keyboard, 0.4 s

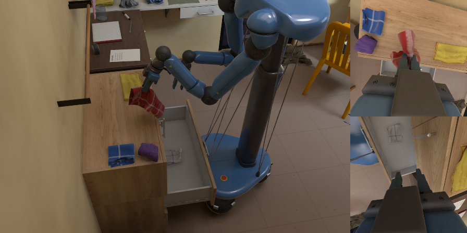R 27 1280 1542, -26 96 -5, -95 -27 -17, 40. L -146 1075 1282, -44 90 -6, -18 -2 98, 12. Base. Camera 2124, 1 71 71, 100 -1 0

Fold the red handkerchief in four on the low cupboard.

L> a6 r2 w2 x6
